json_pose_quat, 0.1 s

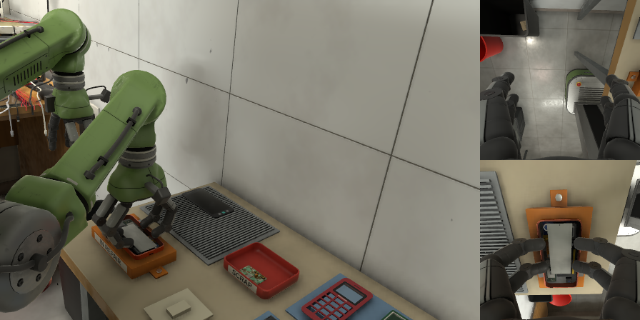R 416 24 771, 0 0 -100, -100 0 0, 35, tips 19 -26 130, 18 25 130, -18 25 130, -18 -25 130. L 422 299 826, 0 0 -100, 0 -100 0, 126, tips 18 74 147, 18 -74 147, -18 -74 147, -18 74 147. Base. Camera 103 -520 1205, 65 65 -40, 73 -67 10
{"right": {"position": [0.416, 0.024, 0.771], "rotation": [0.000, -0.706, 0.708, 0.000], "gripper": 0.035, "thumb": [0.019, -0.026, 0.130], "index": [0.018, 0.025, 0.130], "middle": [-0.018, 0.025, 0.130], "ring": [-0.018, -0.025, 0.130]}, "left": {"position": [0.422, 0.299, 0.826], "rotation": [0.000, -1.000, 0.000, -0.001], "gripper": 0.126, "thumb": [0.018, 0.074, 0.147], "index": [0.018, -0.074, 0.147], "middle": [-0.018, -0.074, 0.147], "ring": [-0.018, 0.074, 0.147]}, "base": [0.000, 0.000, 0.000]}

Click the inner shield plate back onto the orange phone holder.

{"right": {"position": [0.416, 0.024, 0.774], "thumb": [0.019, -0.025, 0.130], "index": [0.018, 0.025, 0.131], "middle": [-0.018, 0.026, 0.130], "ring": [-0.018, -0.026, 0.131]}, "left": {"rotation": [0.001, -1.000, 0.000, -0.001]}}
